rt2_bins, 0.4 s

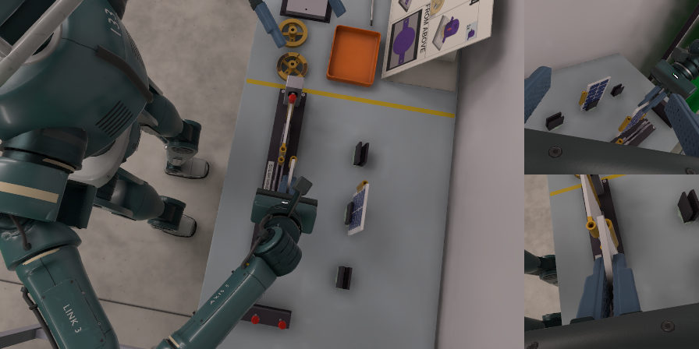R 433 -82 214, 2 69 -73, 100 -2 0, 5. L 416 149 409, 63 -72 -29, -72 -68 11, 110. Base. Camera 410 -262 1070, -4 21 -98, 98 18 0

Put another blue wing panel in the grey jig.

0 115 132 125 129 128 130 254 128 128 128 128 128 128 0 128 128 128
